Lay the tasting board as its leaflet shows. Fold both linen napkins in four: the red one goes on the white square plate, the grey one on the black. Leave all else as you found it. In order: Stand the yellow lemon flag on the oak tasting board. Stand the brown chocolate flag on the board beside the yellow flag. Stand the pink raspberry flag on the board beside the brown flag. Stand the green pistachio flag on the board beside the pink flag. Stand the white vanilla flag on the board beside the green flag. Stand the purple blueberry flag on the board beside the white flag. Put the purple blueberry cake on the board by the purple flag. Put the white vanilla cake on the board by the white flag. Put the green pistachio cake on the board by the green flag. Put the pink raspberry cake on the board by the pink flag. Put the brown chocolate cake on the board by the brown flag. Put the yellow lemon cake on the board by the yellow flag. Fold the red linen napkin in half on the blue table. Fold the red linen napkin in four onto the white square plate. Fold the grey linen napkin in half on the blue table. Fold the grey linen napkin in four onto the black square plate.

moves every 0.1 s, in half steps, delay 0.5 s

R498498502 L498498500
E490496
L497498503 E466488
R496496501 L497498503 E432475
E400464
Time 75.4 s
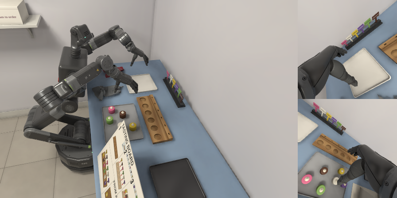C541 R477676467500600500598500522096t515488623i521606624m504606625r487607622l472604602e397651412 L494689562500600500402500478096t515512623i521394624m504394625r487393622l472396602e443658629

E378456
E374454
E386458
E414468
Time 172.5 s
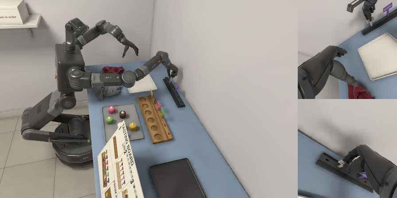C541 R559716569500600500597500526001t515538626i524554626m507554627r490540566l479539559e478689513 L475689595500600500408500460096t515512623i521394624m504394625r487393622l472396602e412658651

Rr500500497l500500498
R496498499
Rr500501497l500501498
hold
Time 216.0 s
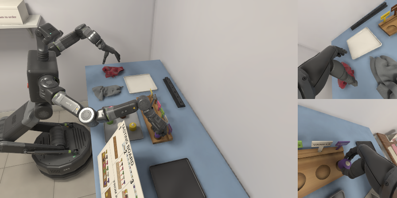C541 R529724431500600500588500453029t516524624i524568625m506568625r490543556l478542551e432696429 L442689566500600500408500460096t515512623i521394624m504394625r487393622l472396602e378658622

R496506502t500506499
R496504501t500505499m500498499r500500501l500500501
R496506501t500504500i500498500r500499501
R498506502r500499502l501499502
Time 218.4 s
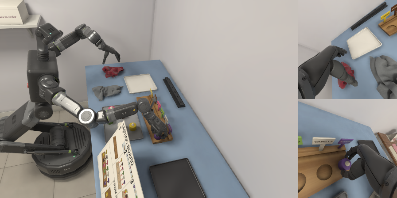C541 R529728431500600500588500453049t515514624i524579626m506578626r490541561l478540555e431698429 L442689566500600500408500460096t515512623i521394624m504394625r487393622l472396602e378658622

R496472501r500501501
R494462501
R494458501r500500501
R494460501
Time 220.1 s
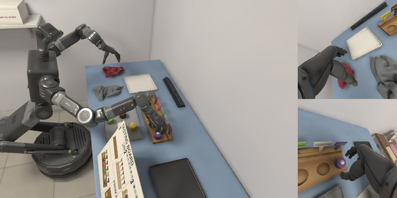C541 R525717432500600500588500453059t515510624i524584626m506584626r490540566l479539559e430695426 L442689566500600500408500460096t515512623i521394624m504394625r487393622l472396602e379658622

R403496527
R405496526
R411498526
R418498525
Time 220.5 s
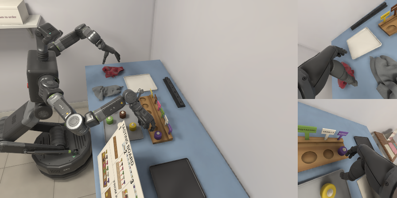C541 R508717437501600500588499453060t515509624i524584626m506584626r490540566l479539560e419695413 L442689566500600500408500460096t515512623i521394624m504394625r487393622l472396602e378658622

R430498521
R442498516
R463498509
hold
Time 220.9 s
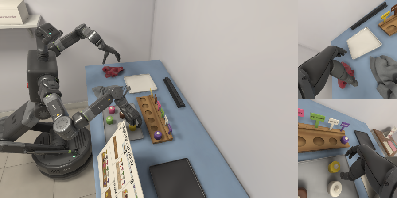C541 R489717442501600500588499453060t515509624i524584626m506584626r490540566l479539559e408691404 L442689566500600500408500460096t515512623i521394624m504394625r487393622l472396602e378658622

hold
hold
R498496502
R496500502t500501500m500499500
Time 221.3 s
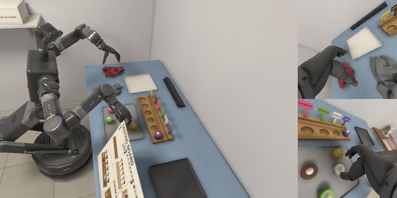C541 R474718446501600500588499453060t515509624i524584626m506584626r490540566l479539559e401687400 L442689566500600500408500460096t515512623i521394624m504394625r487393622l472396602e378658622

R496518501i500499500
R494538501t500502500i500498500m500498500
R494540501t500505500m500498499r500500499l500500499
R496528501t500501500m500499500r499500500l501500500
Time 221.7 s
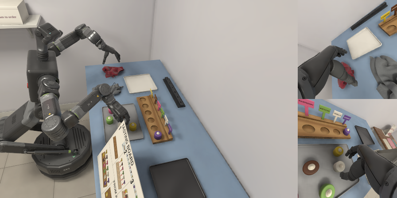C541 R473718446500600500588500453060t515509624i524584626m506584626r490540566l479539560e400686399 L442689566500600500408500460096t515512623i521394624m504394625r487393622l472396602e379658622

R498522500r499500500
R498522500r500500501l500500501
R498524500
R498520500
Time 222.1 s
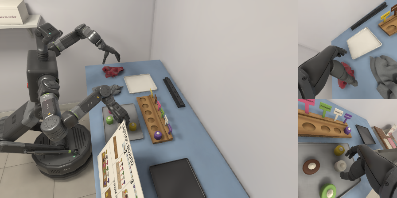C541 R472722447500600500588500453058t515510624i524583626m506583626r490540566l479539560e399686399 L442689566500600500408500460096t515512623i521394624m504394625r487393622l472396602e379658622

R498510500
hold
hold
Rt500503500i500497500m500497500
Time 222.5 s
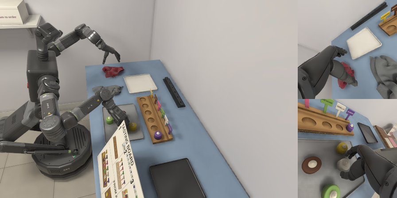C541 R472728447500600500588500453055t515512624i524582626m506582626r490540566l479539560e398685398 L442689566500600500408500460096t515512623i521394624m504394625r487393622l472396602e378658622

Rt500505500i500495500m500495500
Rt500505500i500495500m500495500
Rt500504500i500495500m500495500
Rt500504500i500495500m500494500
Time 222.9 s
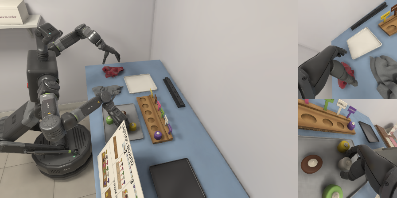C541 R472731446500600500588500453056t515512624i524582626m506582626r490540567l479539560e398685398 L442689566500600500408500460096t515512623i521394624m504394625r487393622l472396602e378658622

Rt500504500i500494500m500494500
Rt500504500i500494500m500494500
Rt500499500i500494500m500500499
Rt500504499i499499499m500498499r500500499l500500499
Rt500506499r500500497l500500497
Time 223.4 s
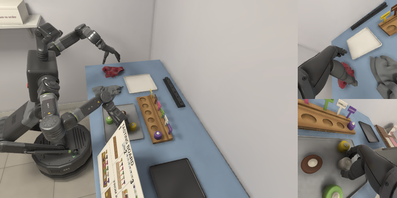C541 R472731446500600500588500453045t515517624i524577626m506576626r490540567l479539560e398685398 L442689566500600500408500460096t515512623i521394624m504394625r487393622l472396602e378658622

Rt501507499i499499499m500497499
Rt501505500r500500497l501500497
Rt500504500i500497500r500501497l501501498
hold
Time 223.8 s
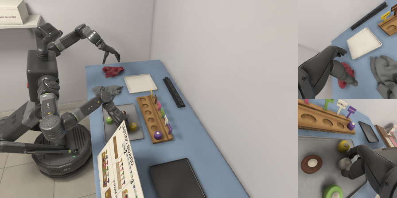C541 R472731446500600500588500453038t515518625i524571626m506571626r490540567l479539560e398685398 L442689566500600500408500460096t515512623i521394624m504394625r487393622l472396602e378658622

hold
hold
R496486502
R496472502
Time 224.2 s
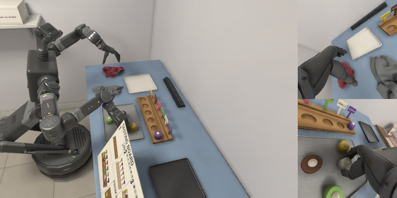C541 R472731446500600500588500453037t515519624i523572625m506571625r490540563l478539557e398685398 L442689566500600500408500460096t515512623i521394624m504394625r487393622l472396602e378658622

R498460502
R498456500
R498454500
R498454500
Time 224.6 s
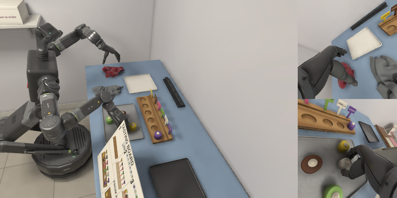C541 R472731446500600500588500453036t515519625i524571625m506571625r490541561l479540556e398685398 L442689566500600500408500460096t515512623i521394624m504394625r487393622l472396602e378658622

R498460502
R496468502
R496478501
R498490500t500505499r500500499l500500499
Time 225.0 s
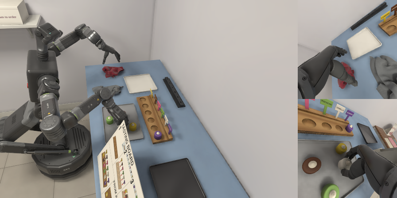C541 R472724447500600500588500453036t515520625i524571625m506570625r490541561l479540556e398685399 L442689566500600500408500460096t515512623i521394624m504394625r487393622l472396602e378658622

hold
hold
hold
hold
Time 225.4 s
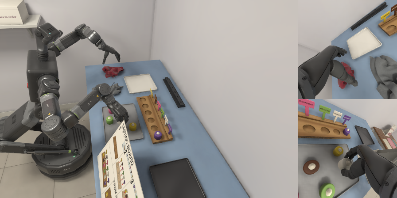C541 R472717447500600500588500453036t515520625i524571625m506570625r490541561l479540556e400686399 L442689566500600500408500460096t515512623i521394624m504394625r487393622l472396602e378658622

R520496501
R545496502
R567496503
R577496504e555528535
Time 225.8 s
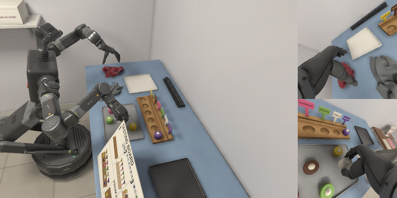C541 R472716447500600500588500453035t515521624i524571625m506570625r490541561l479540555e400686400 L442689566500600500408500460096t515512623i521394624m504394625r487393622l472396602e378658622

R585494503e560526545
R591492502e561520549
R593496502
R593496502
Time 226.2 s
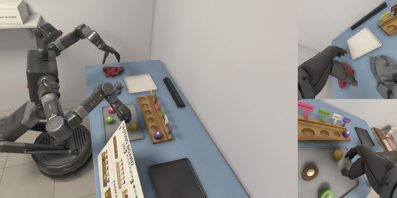C541 R478716447500600500588500453035t515521624i524571625m506570625r490541561l479540555e404688401 L442689566500600500408500460096t515512623i521394624m504394625r487393622l472396602e378658622

R589494505
R583494503
R571494503t499503500m500497500
R557496501
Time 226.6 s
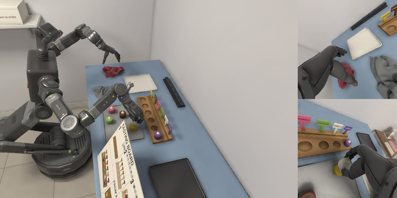C541 R497715447499600500588501453034t515521624i524571625m506570625r490541561l479540555e416694410 L442689566500600500408500460096t515512623i521394624m504394625r487393622l472396602e378658622

R534506500
R518520500
R510530499t500505499i500498500
R508534501
